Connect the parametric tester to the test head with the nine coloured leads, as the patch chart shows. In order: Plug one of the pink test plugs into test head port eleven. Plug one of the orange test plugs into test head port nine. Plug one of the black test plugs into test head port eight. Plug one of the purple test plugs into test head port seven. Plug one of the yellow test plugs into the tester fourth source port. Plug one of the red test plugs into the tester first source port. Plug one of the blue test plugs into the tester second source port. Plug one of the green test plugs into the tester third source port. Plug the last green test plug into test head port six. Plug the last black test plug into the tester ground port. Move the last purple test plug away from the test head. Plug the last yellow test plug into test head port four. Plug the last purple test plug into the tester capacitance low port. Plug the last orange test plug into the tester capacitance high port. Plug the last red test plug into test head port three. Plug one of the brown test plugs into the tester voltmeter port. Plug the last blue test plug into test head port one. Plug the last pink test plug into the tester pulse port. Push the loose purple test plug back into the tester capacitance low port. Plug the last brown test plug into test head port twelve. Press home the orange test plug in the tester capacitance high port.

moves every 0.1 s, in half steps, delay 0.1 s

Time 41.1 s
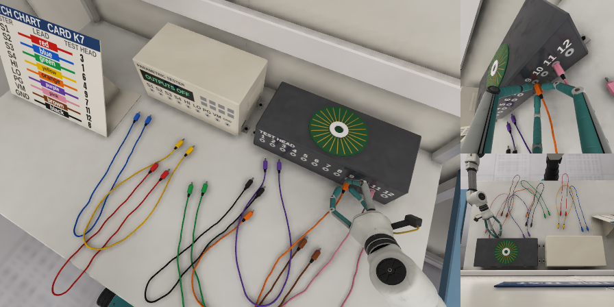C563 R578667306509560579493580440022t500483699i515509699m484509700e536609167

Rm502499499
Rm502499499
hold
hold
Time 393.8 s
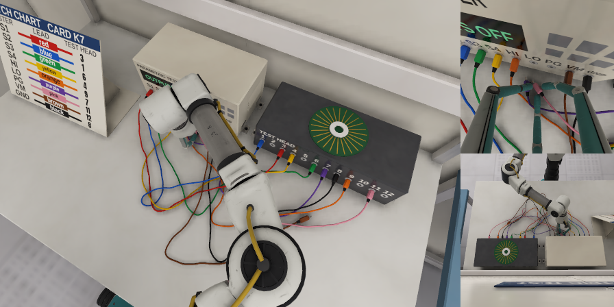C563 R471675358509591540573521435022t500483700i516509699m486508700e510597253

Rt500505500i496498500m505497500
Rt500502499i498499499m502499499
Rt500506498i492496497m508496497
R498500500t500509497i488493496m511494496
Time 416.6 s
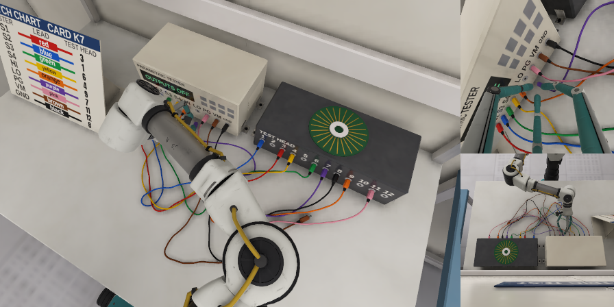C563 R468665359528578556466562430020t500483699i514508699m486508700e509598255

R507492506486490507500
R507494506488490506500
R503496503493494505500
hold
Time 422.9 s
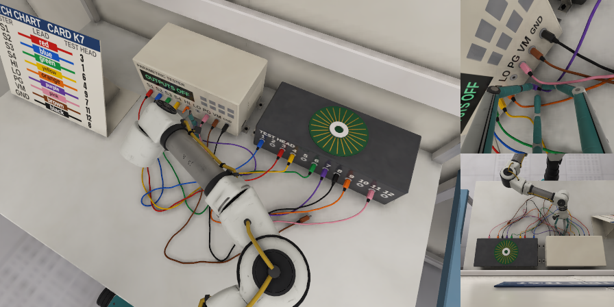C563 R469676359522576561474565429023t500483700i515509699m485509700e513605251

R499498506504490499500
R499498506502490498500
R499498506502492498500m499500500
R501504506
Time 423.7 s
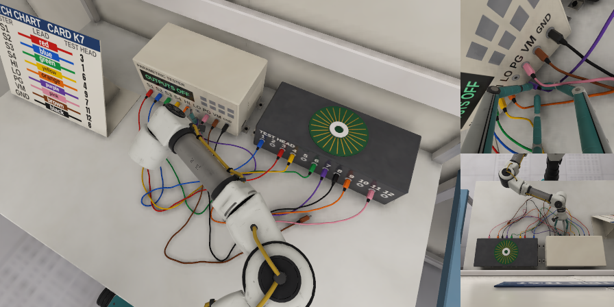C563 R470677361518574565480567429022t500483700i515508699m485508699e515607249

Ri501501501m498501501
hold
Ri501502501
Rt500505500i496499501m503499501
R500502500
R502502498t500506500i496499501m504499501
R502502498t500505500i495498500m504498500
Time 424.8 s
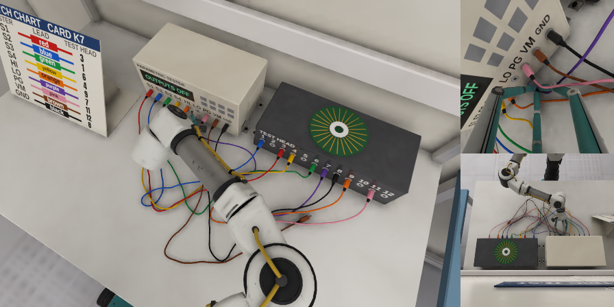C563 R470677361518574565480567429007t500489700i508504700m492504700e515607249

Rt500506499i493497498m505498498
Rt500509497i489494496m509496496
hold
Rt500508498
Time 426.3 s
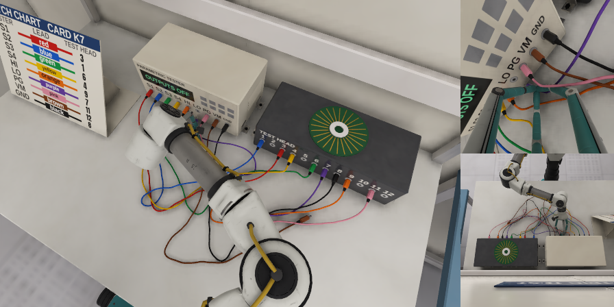C563 R470677361522574564475567430001t500491699i505500698m494502698e514607250

R492500492498510500500t500508497i491497496m509496496
R491498494498510500500
R493494494i491497497m509496497
R495486497
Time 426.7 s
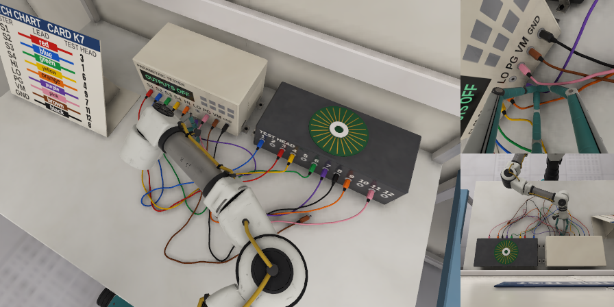C563 R470677360526574562472567432000t500493698i505500698m494502698e512607252

R496482499t500502499i495500498m504499498
R497478503500498500500t500494501i504504500m496503500
R499482506500494500500t500489501i510507501m491506501
R501484506498492500500t500490501i511507501m490507501e506490493
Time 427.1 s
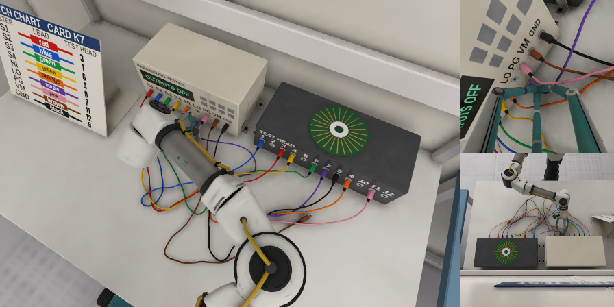C563 R469675360526574562471567432001t500492698i505502698m494503698e512606252

R503488507498492500500m493504501
R500488508498492500500i502502500
hold
R499494504500496500500
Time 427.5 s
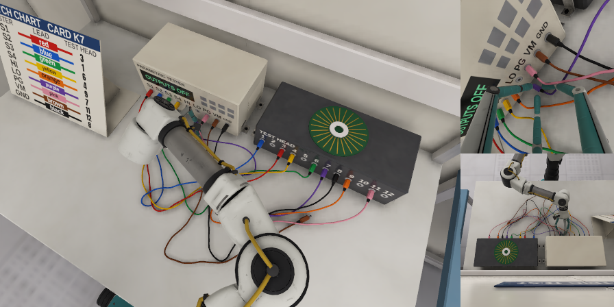C563 R470673361524575562474566430023t500482699i516509699m484509699e513604252

Ri500499500
hold
hold
R499500504502498498500
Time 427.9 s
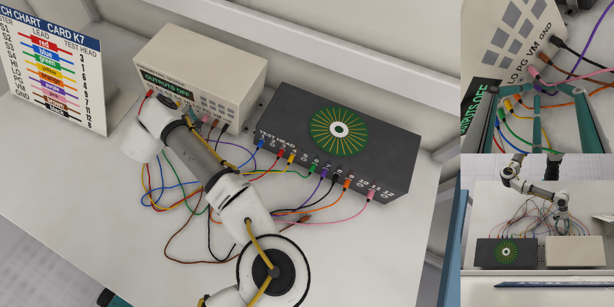C563 R470673361523575562475566430023t500482699i516509699m484509699e513604251

R500500508505496497500
R502504511507494497500
R502506511507494497500
R500512508
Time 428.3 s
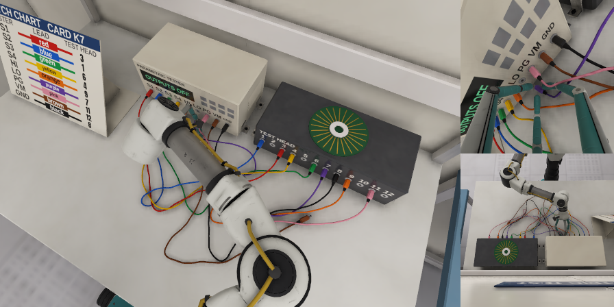C563 R470673363522573565477568431024t500482699i516509699m484509699e513605251

R499516506
R498520502
R498520500
R498514500m501501500
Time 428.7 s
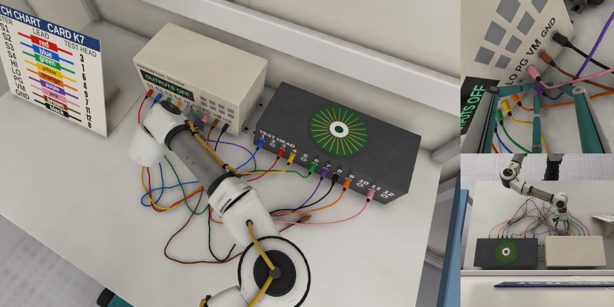C563 R470676364521572566478569431023t500482699i516509699m484508699e513607251

Rm501502500
hold
Rm500503501
Ri500502501
Rm499504501
Rt500504500i496499500m504499500
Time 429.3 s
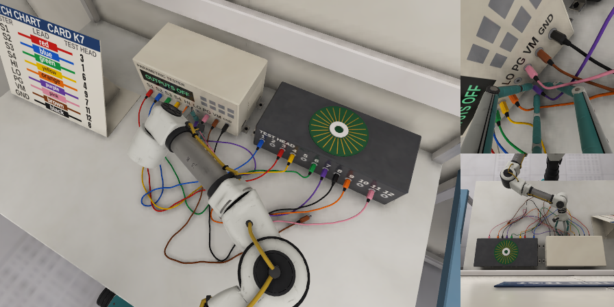C563 R470677364521572566478569431021t500482699i515508699m485507699e513608251

hold
Rt500504500i495499500m504499500
Rt500504500i496499500m504499500
Rt500504500i500501500m500501500
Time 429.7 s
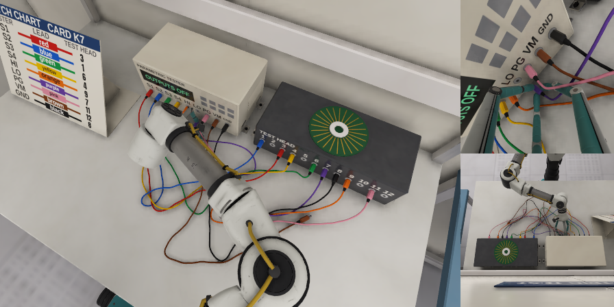C563 R470677364521572566478569431014t500487699i512506699m488505699e513608251

Rt500504500m500502500
Rt500502499i495498498m506499498
Rt500506498i489495497m511495497
Rt500506497i488494496m512494496
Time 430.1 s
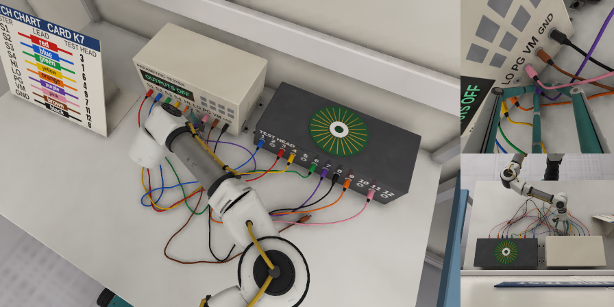C563 R470677364521572566478569431011t500490699i512506699m489505699e513608251

R498500498
R498502498t500505498i488495496
hold
R498502498
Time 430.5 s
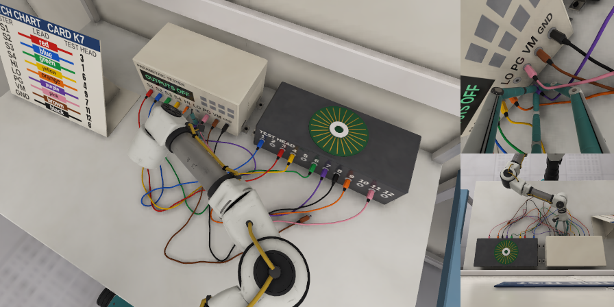C563 R470677364521572566478569431008t500492698i511504699m489503699e514608251

Rm512496496
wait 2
R497494497
R497488495
R495484493500504500500
R492484492502508500500
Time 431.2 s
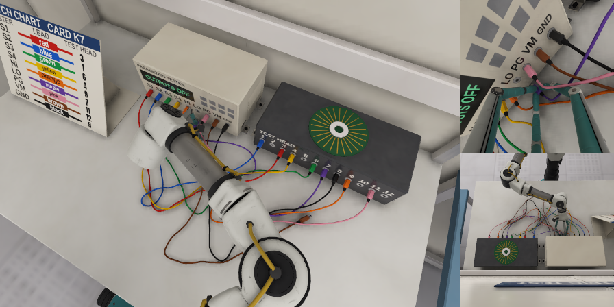C563 R470677363521572566478569431007t500492698i511504699m489503699e514608251

R490488491502510498500i489496496
R488492491500512498500
R490496490500512500500
R490496490500512500500
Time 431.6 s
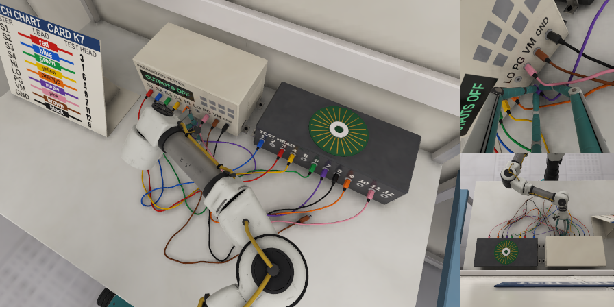C563 R469675362525572565474570433007t500493698i511504699m489503699e513607252

R490498490500512500500
R490498490500514500500
R490498490500514500500
R490496490500514500500
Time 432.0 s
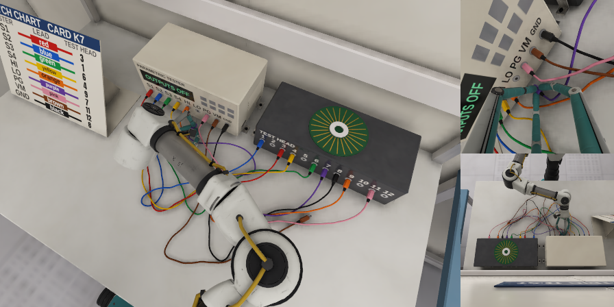C563 R469675360529572563469570435007t500492698i511504699m489503699e511607253

R490498490500512498500
R490498490500512498500e487494513
R492498492
hold
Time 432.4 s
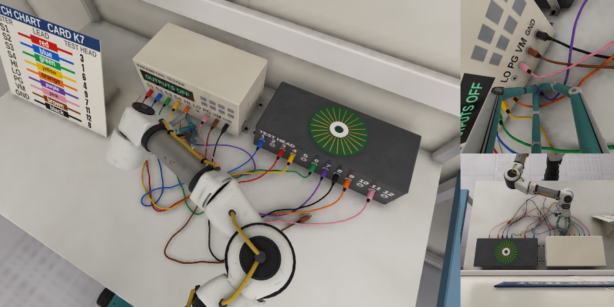C563 R468675359534571561465570438007t500492698i511504699m489503699e509606256

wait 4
R496498499
hold
hold
R493488496502502498500
R491478496507506495500
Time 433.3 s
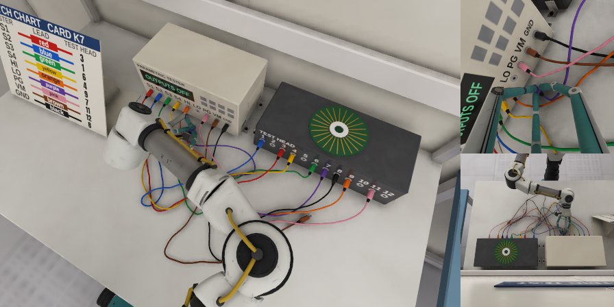C563 R468675358535571561465570438007t500492698i511504699m489503699e508605256

R489468495512508492500
R488464497512508491500
R488464497512508491500
R490468498512508492500
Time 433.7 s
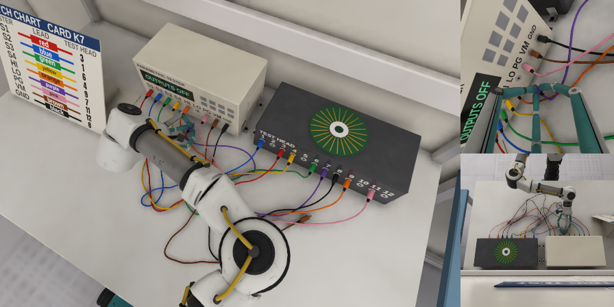C563 R467671358539567563465574443007t500492698i511504699m489503699e507604258

R493476496
R494486499
hold
hold
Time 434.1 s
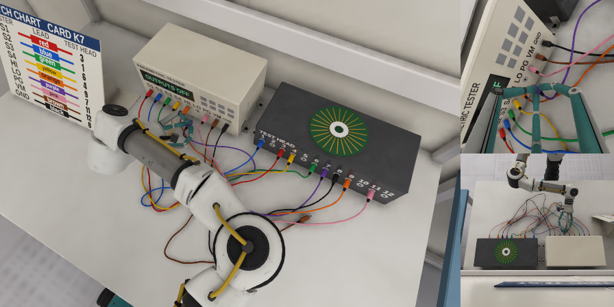C563 R466667358543563565465578448007t500493698i511504699m489503699e505602259

R496498499500500498500
hold
hold
R504496509501500504500t500507497i485493494m515494494
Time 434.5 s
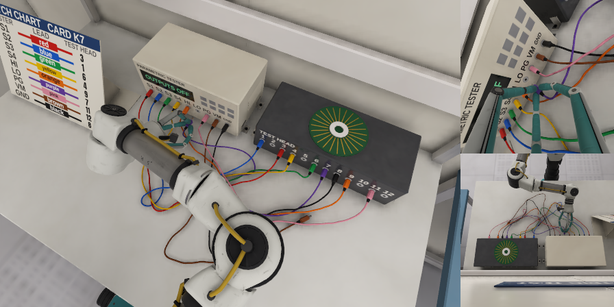C563 R466667358543562565466578448007t500493698i511504699m489503699e505602259

R512494519502500509500t500508497i484493494m516494494
R519494525504500511500m517493494
R518494527504500509500i483493493
R515496524505498507500
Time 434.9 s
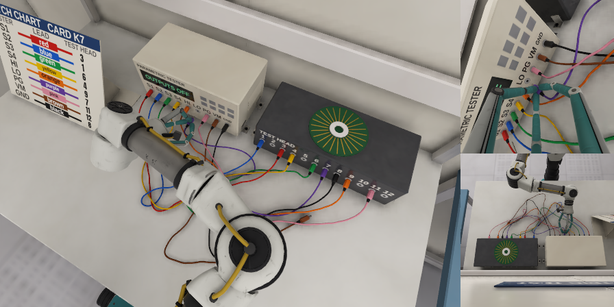C563 R467666360541563565463577449006t500494697i511504699m490503699e506603258

R510496521m517494493
R509498516
R503500513
R504500511
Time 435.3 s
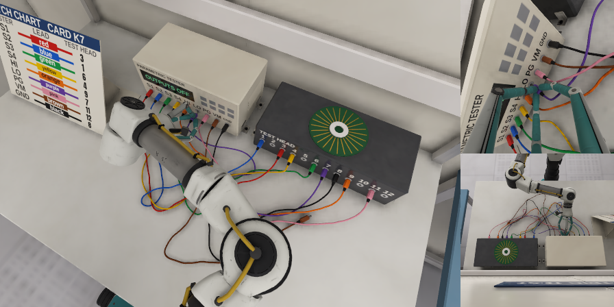C563 R470666364539563567461577450006t500494697i511504699m490503699e507604257

R506498510
R506498508
Rt500504499i482493493
hold
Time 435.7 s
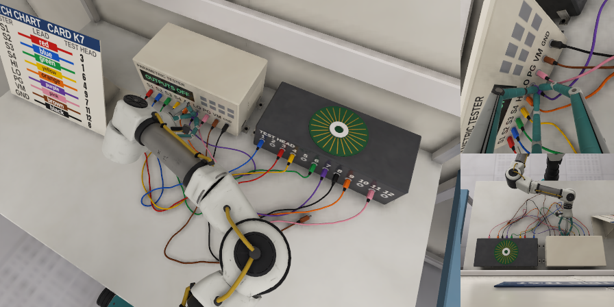C563 R470666365538563567461577450005t500495696i511504699m490504699e507604257

hold
R505498507t500509497i476489489m524487489
R504498509t500510496i474489488m525486488
R506498512i473489488m526486488
